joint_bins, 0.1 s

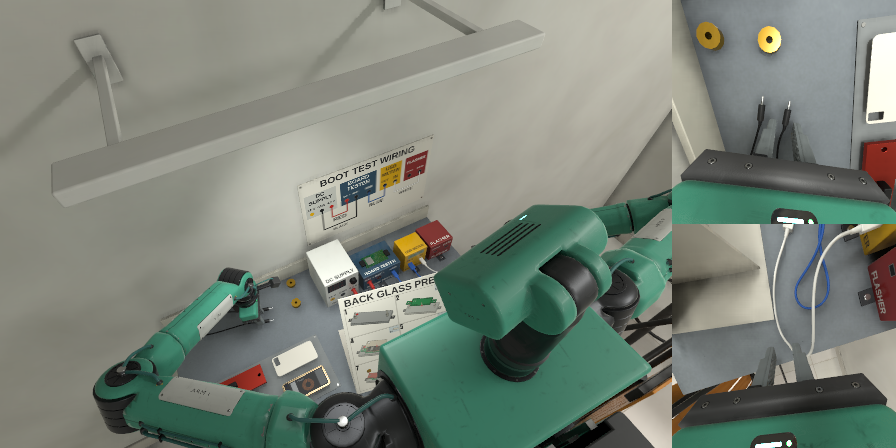R joints 78 82 -116 128 -108 50 -34, 359 -350 47, 4 24 -97, 99 -15 0, 24. L joints 79 54 -107 96 -94 62 -63, 566 312 38, -2 -11 -99, -96 28 -1, 23. Torso joints 695. Base. Camera -43 288 1108, 59 -24 -77, -43 -90 -5

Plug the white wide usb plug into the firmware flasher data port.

135 124 128 130 128 132 144 57 128 128 128 128 128 128 128 54 127 128 128 128
